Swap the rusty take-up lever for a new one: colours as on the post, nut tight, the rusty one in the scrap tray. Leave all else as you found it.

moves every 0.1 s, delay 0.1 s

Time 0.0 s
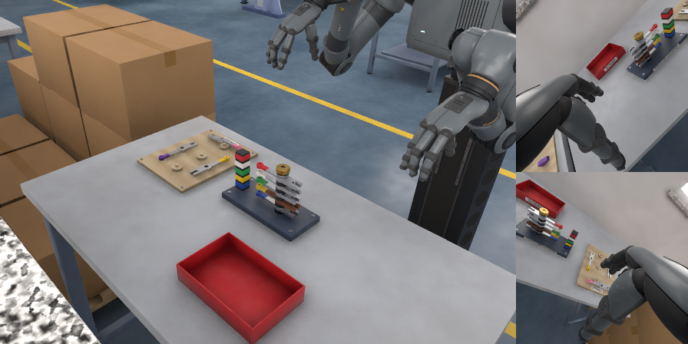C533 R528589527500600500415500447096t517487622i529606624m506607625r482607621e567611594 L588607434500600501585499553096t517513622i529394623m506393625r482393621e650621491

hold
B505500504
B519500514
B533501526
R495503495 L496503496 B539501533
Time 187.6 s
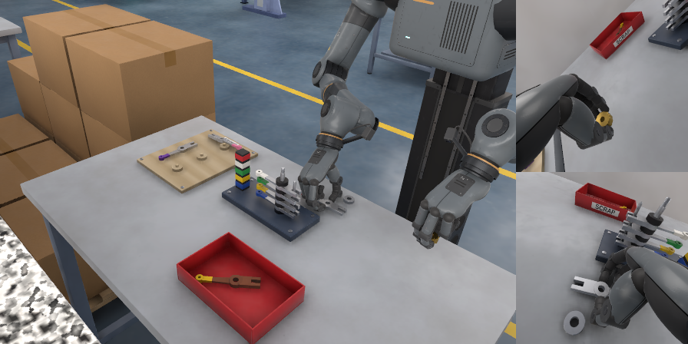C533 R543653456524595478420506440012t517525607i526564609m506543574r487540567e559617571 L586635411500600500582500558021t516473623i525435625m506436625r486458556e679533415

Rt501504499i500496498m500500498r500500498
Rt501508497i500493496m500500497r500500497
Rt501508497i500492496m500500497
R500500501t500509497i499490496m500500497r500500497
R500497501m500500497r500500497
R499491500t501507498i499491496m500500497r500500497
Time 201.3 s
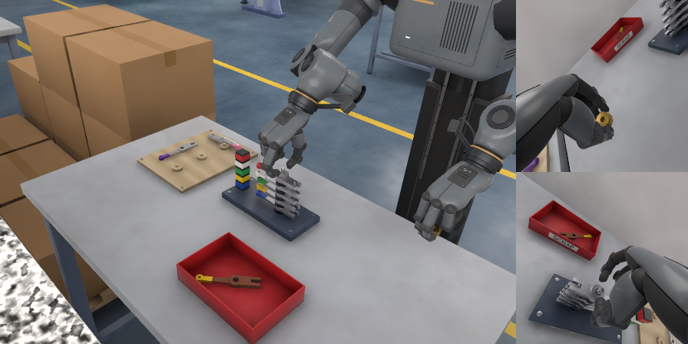C533 R515621445500600500417500444017t517522608i526568609m506544566r487541558e540601546 L586628411500600500583500556021t517473623i525435625m506436625r486458556e682531416

R487477514500498499500m500500506r500499505e488493509 L485456509500503500500
R479485521499494497500 L474463514500502500500
R473495526497489494500m500500503r500500503 L463473519500502500500
R468500530497487493500 L456486522500502499500e457492484
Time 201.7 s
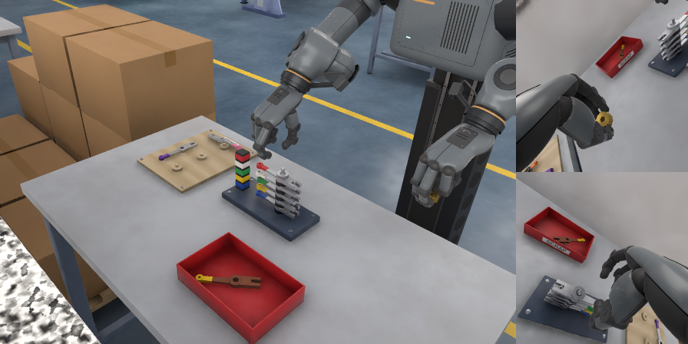C533 R511613451502600499420501440022t517520607i526573609m506543573r487540565e536598550 L580611414499600500585500553021t517473623i525435625m506436625r486458556e684527419

R465500534497488493500 L454495523500502499500e451493484
R464499536496488494500 L455499523500503500500e449496488
R464499536496488494500 L455500523e448499492
R465499535497488494500 L455499524500502501500e448500496
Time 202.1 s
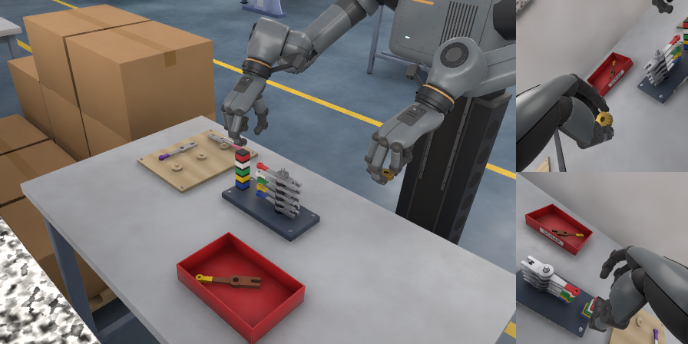C533 R496613465512599496433505426022t517520607i526573609m506544575r487540567e533598565 L561608424501600500587499549021t517473623i525435625m506436625r486458556e664524412

R464500535497488493500 L455500524500503501500e450501500
R464499535497488493500 L454500523e450502504
R465500535497488494500 L455501523499502500500e451503507
R468499532497489495500 L455500523499503500500e453504510
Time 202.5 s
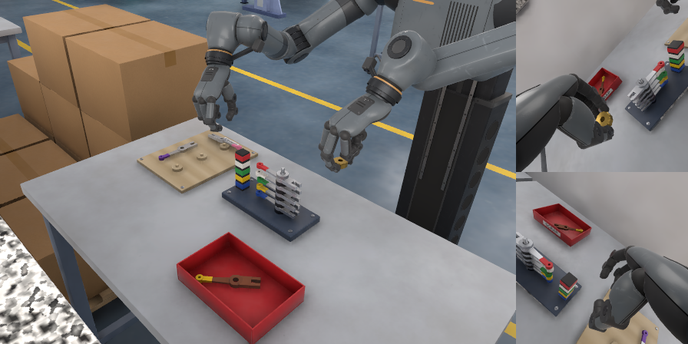C533 R481612480523597494448507415022t517520607i526573609m506544575r487540567e529594575 L541608434500600500589500547021t517473623i525435625m506436625r486458556e641525412

R473499527497490495500 L456501523500503501500e455506513
R481499520498493496500 L461504520500502501500e462507513
R488500513499496498500 L469508516500502501500e469509512
R494499506500498499500 L481512509500502501500e480509508
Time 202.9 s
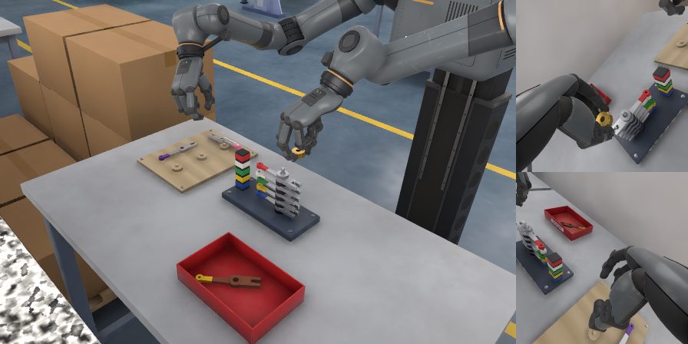C533 R470612492531595494462506408022t517520607i526573609m506544575r487540567e526589577 L522609444501600500590499543021t517473623i525435625m506436625r486458556e622527417

L493513503500502501500
L500508500
L501502500
hold
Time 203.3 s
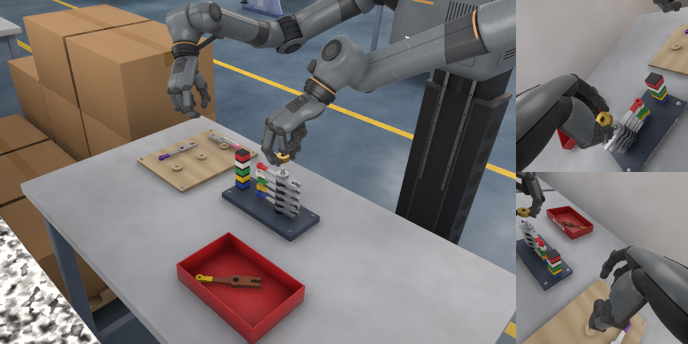C533 R468612493532595494463507407022t517520607i526573609m506544575r487540567e525588576 L517614447500600500591500541021t517473623i525435625m506436625r486458556e616530420

hold
L500500500
R500500500 L501501500
L501503499
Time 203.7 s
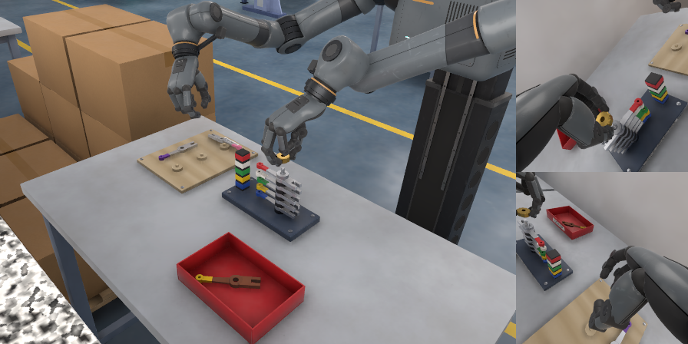C533 R468612493532595494463507407022t517520607i526573609m506544575r487540567e525588576 L517614447500600500591500541021t517473623i525435625m506436625r486458556e616530419

L501504500
L500505500
L500506500
L501506500
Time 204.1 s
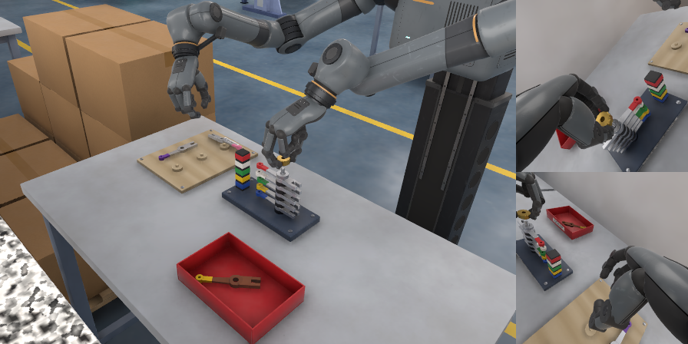C533 R468612493532595494463507407022t517520607i526573609m506544575r487540567e525588576 L517616446500600500591500541021t517473623i525435625m506436625r486458556e616532419

L501505500
L500505500
L500504500
L500503500
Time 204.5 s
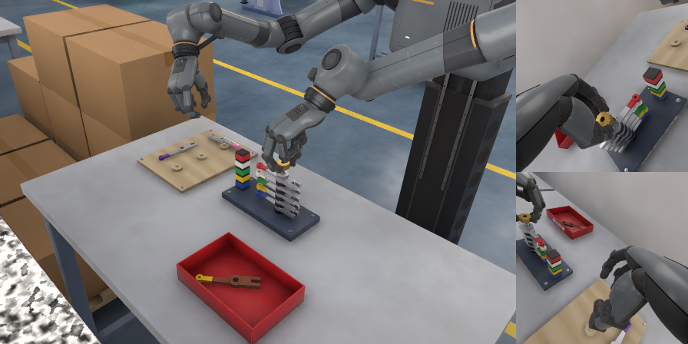C533 R468612493532595494463507407022t517520607i526573609m506544575r487540567e525588576 L517618447500600500591500541021t517473623i525435625m506436625r486458556e616533419

L500503500
L501503500
L500503499
L500502499
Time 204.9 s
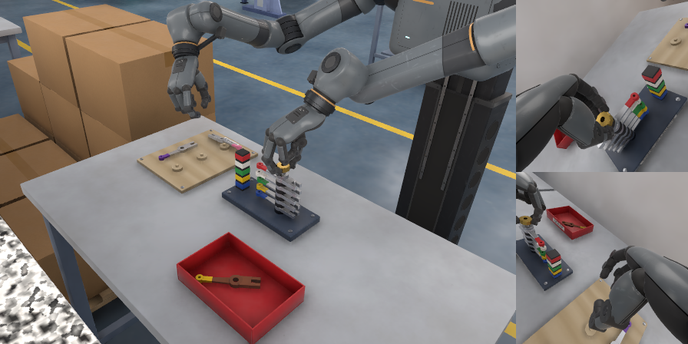C533 R468612493532595494463507407022t517520607i526573609m506544575r487540567e525588576 L517619447500600500591500541021t517473623i525435625m506436625r486458556e616534419

L500500500
hold
hold
hold
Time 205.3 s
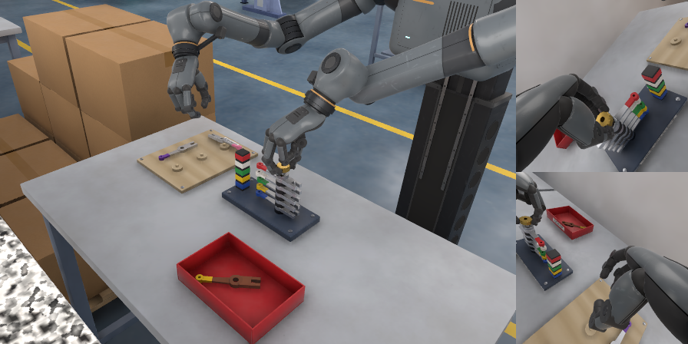C533 R468612493532595494463507407022t517520607i526573609m506544575r487540567e525588576 L517620447500600500591500541021t517473623i525435625m506436624r486458556e616534419

hold
hold
L500500499500513500500
L500501499500525499500
L500500500500529500500
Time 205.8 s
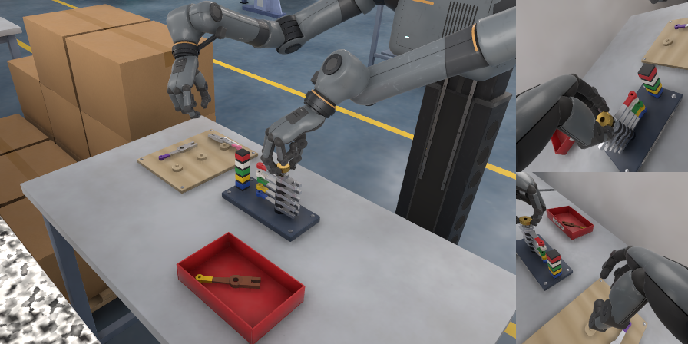C533 R468612493532595494463507407022t517520607i526573609m506544575r487540567e525588576 L517620447500600500596500529021t517473623i525435625m506436624r486458556e617534419

L500501500500529500500e502486502
L500501501500530500500e493474510
L500500501500529500500
L499499500500524500500e487478515
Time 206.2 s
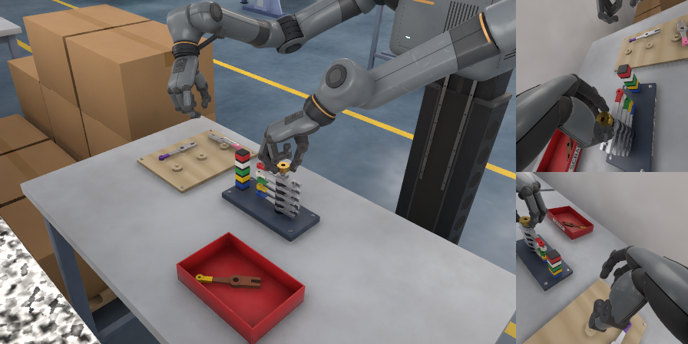C533 R468612493532595494463507407022t517520607i526573609m506544575r487540567e525588576 L517620447501600500598500480021t517473623i525435625m506436624r486458556e615523422

L499500500499519500500
L500500500499518500500e507525488
L500500500500518500500
L500501499500518499500e509540486
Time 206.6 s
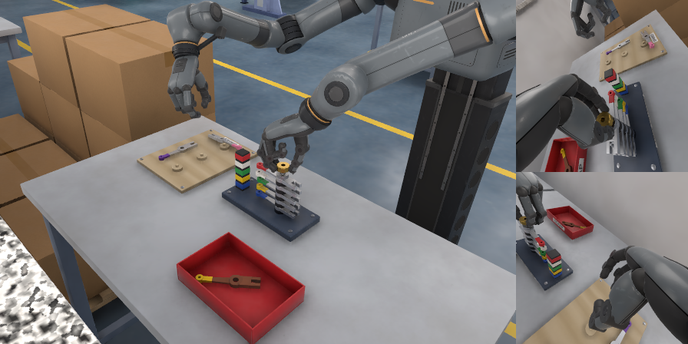C533 R469612493532595494463507407022t517520607i526573609m506544575r487540567e525588576 L517620447500600500590500457021t517474623i525435625m506437624r486458556e615526421

L500501500500519499500t500484495e507540490
L501501500500528499500e501548495
L501502500499539499500e489550506
L501502499500547500500
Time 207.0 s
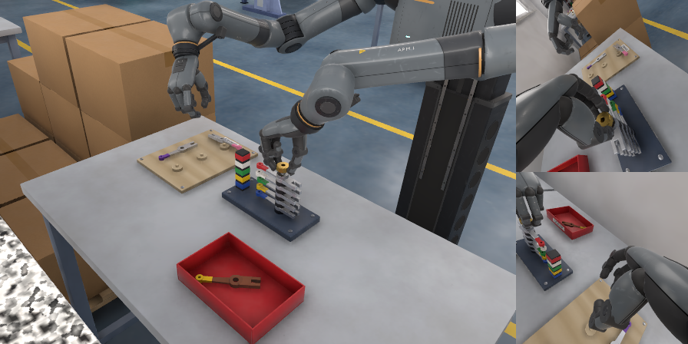C533 R469612493532595494463507407022t517520607i526573609m506544575r487540567e525588576 L517619447500600499562499422021t517474623i525435625m506437624r486458556e616549418

L501502499500552499500
L502502500499551499500
L502501500499542499500
L502501500500530499500
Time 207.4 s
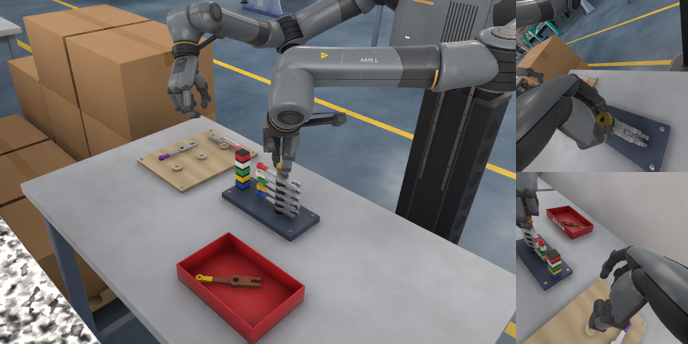C533 R468612493532595494463507407022t517520607i526573609m506544575r487540567e525588576 L517620447500600500503500400021t516474623i525435625m506436624r486458556e603556429

L502501500499515499500
hold
hold
L501501498499499499500t501490498i500504499m500504499
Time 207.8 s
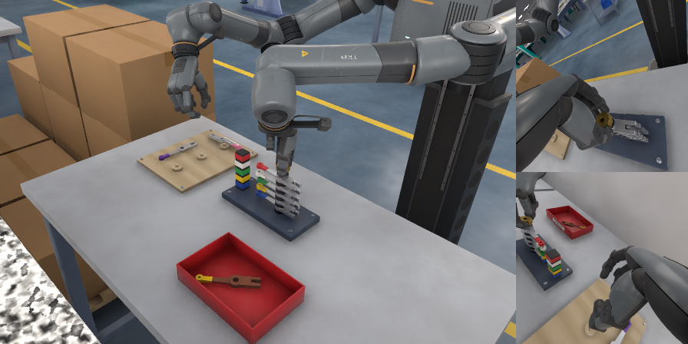C533 R468612493532595494463507407022t517520607i526573609m506544575r487540567e525588576 L518620447500600501483501401021t516474623i525436625m506437624r486458556e595556438

L500500497499498500500t500498500i500501500m500501500
L500500497499498500500t500501500i500499500m500499500
L501501497499496500500t500501500i500499500m500499500
L501501497499487500500t500502500i500498500m500498500e512497482
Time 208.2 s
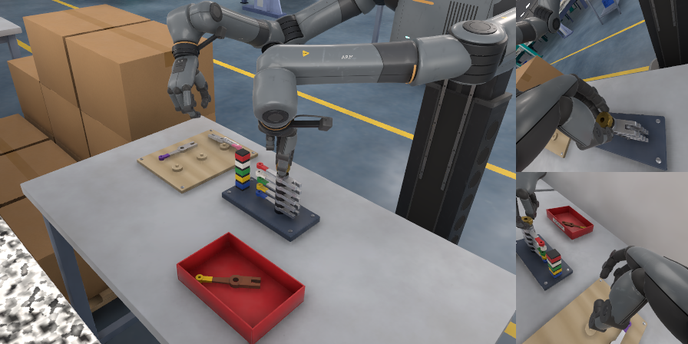C533 R468612493532595494463507407022t517520607i526573609m506544575r487540567e525588576 L517619447500600501485501401024t515475623i525434625m506435625r486458556e595556438

L500501497500475500500t501503500i500498500
L501500498500460500500t501504500i501494499m500494499r500501503
L501500498500449500500t501502500i501494499m500494499r500502506e547490459
L502499499500450501500m500494499r500502508
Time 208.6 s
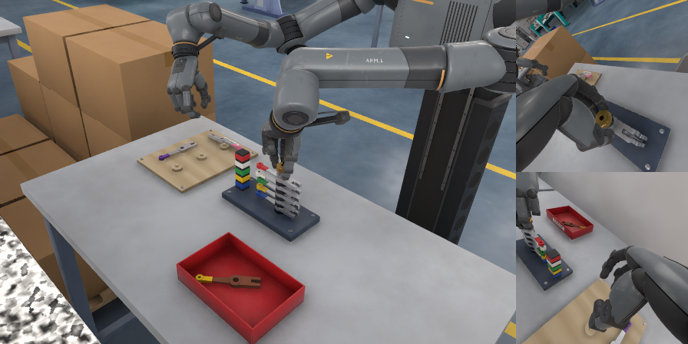C533 R468612493532595494463507407022t517520607i526573609m506544575r487540567e525588576 L517620446501600499530499404032t516479623i526429624m506430624r487458558e605555426

L501498501501455501500i500499500m500498500e532477478
Re500502500 L500499503501460501500m500501500r500500504e522470487
L500499502501465501500i500502501
L500499501501469501500r500500502
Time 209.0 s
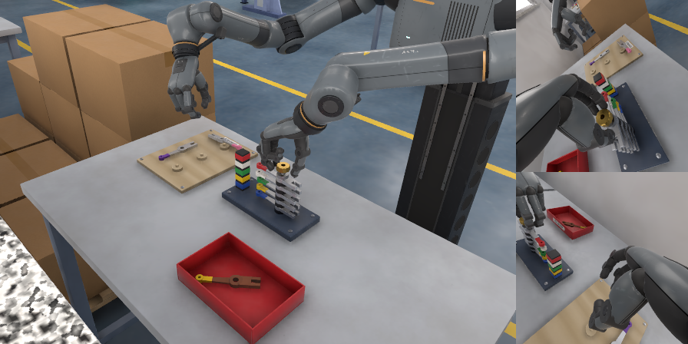C533 R468612493532595494463507407022t517520607i526573609m506544575r487540567e525588576 L518620446501600499582499442035t516479623i526427624m506427624r487460565e619545416

L501499501501472501500i500501500e503475501
L502500502500472500500
L501500502500468500500
L500501501501464500500
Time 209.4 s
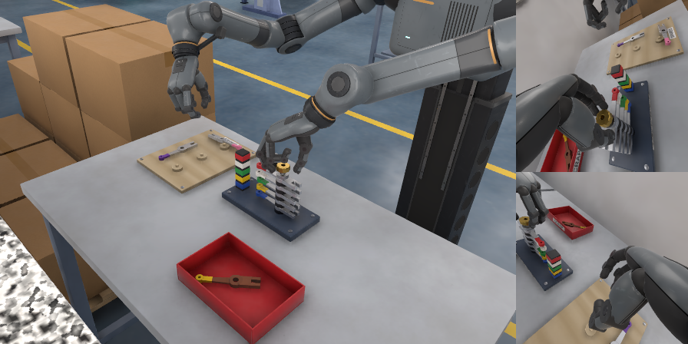C533 R468612493532595494463507407022t517520607i526573609m506544575r487540567e525588576 L518620447501600499598499482034t517479623i526428625m506428624r487460567e621536416

L499500500501461501500
L499500500500454501500e485516507
L499500500500446500500
L498500502500443500500e466512520
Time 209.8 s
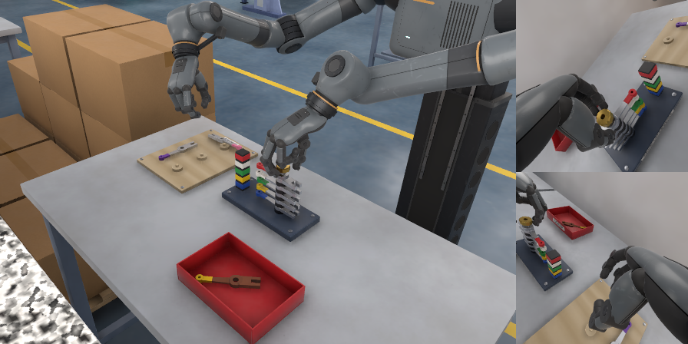C533 R469612493532595494463507407022t517520607i526573609m506544575r487540567e525588576 L518620446500600501584499554034t517479623i526428625m506428624r487460567e617544418

L498500501499442500500
L498499501499442500500e461512531
L500500501500442500500
L500500500500443499500e465515538
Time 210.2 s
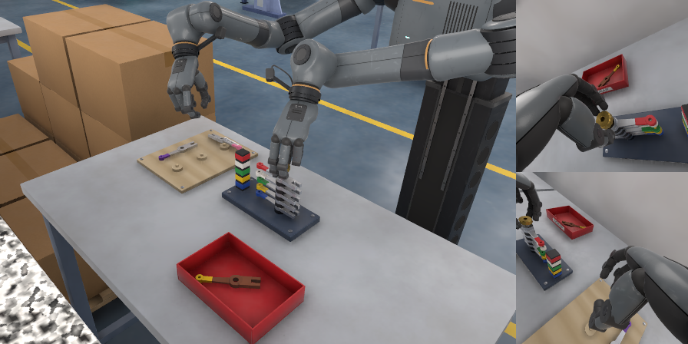C533 R468612493532595494463507407022t517520607i526573609m506544575r487540567e525588576 L517620447499600500525500597034t517479623i526428625m506428624r487460567e605549426

L500500500500443499500
L500500501500442499500e469504546
L501501502501445499500e471489548
L499498501500456500500e477490544
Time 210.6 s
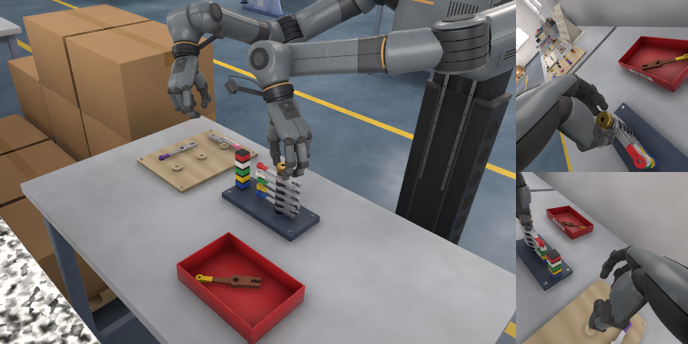C533 R468612493532595494463507407022t517520607i526573609m506544575r487540567e525588576 L517620447500600500443500582034t517479623i526428625m506428624r487460567e591554443

L500498500500469500500
L501499500500484500500
L501500499
hold
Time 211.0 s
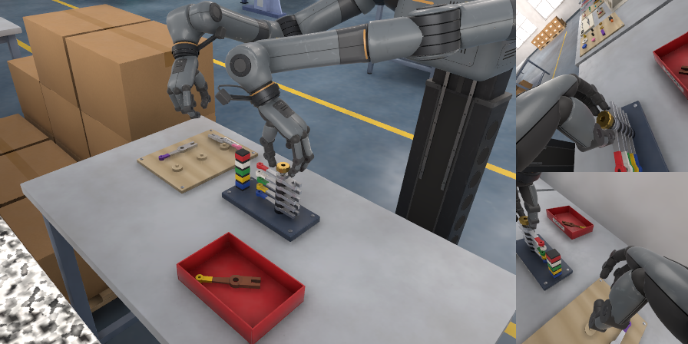C533 R468612493532595494463507407022t517520607i526573609m506544575r487540567e525588576 L517620447501600500416501554034t517479623i526428625m506428624r487460567e584553457

hold
Lt500498500i500503500m500502500
L499499500500500501500t500496500i500504500m500504500
Li500504500
